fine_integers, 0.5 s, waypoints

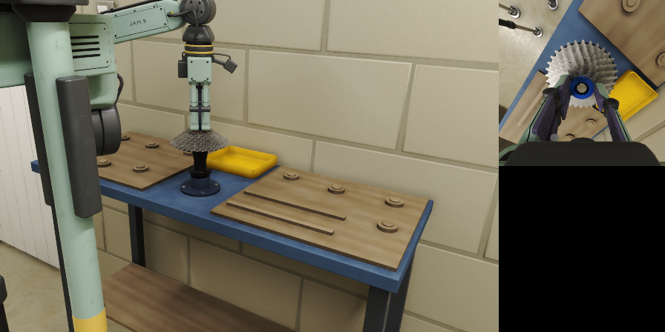R 566 11 177, 0 0 -100, 78 63 0, 38. Base. Camera -208 -580 424, 81 47 -35, 51 -86 3
56558,1132,17723,13561,28314,32,3824,0,0,0

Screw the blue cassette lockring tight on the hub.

56560,1122,17707,13724,28250,41,5230,2,3,0
